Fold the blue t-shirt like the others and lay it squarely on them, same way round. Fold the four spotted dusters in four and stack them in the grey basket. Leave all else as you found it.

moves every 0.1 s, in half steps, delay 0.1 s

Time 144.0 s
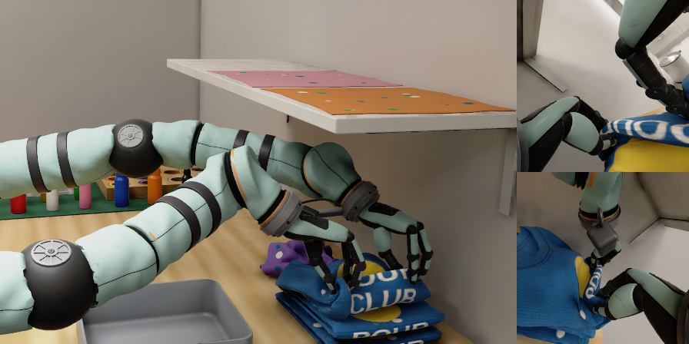C513 R531589480526597499597474499004t512533604i518549606m504551604e449568423 L558589489532592478424539552005t514474604i518456606m503456605e454552522

Rt500483500i500512500m500509501 L492496497498500496500t499509500i499483499m501484500
R497498495500502500500t500490501i500507500m500504501 L494496497498500496500t499507500i499490500m500491500
Rt500497500i500502500 L493494495496500497500t500503500i500497500m500497500
R495496494500502500500i500499500 L493496495498500496500t500501500i500501500m500501500
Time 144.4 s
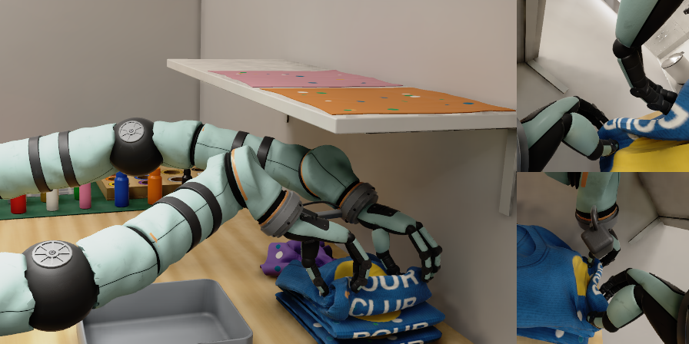C513 R531590479526597499597474498030t513518604i518561605m504560605e449568423 L558589489535591477425542551030t512482604i517439605m503439605e453552524

R496496493 L493496495498500496500t500499500
R498498492502502499500 L495496494498498496500i500501500
R499498489502504499500i500499500 L495496491497498495500
R502500483500506500500 L496498484495500491500
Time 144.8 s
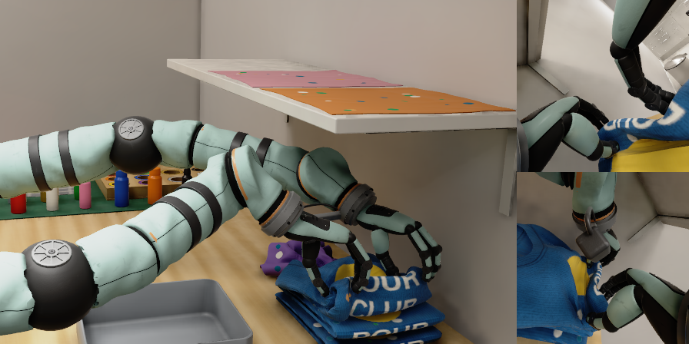C513 R531590478526596499596474496029t513519604i518560605m504560605e450569422 L558589488538589475426545550029t512481604i517440605m503440605e453552526

R503500476500508500500 L496498479492498488500
R504500473500508500500e501496493 L497498477491498487500
R504498473499506498500 L497496477491498487500
R504494473498504496500 L497494477494498489500
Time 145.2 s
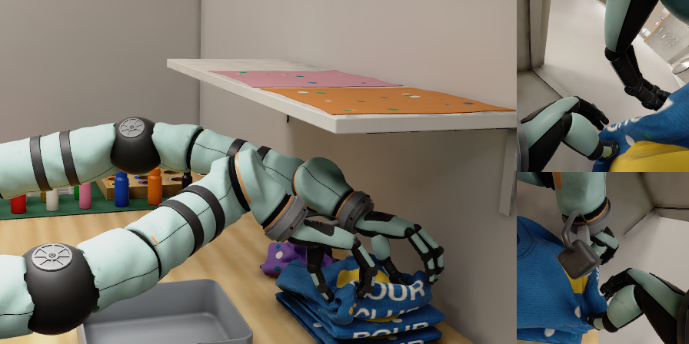C513 R533590474526596497596474491029t513519604i518560605m504560605e450568420 L558589484545584470429554546028t512481604i518440605m503440605e453554529

R505494475500504496500 L497492477494498489500
R501488477501500493500 L495488482494498489500
R493484481500496491500 L492482488494496492500
R489478483500494491500 L489474492496496493500
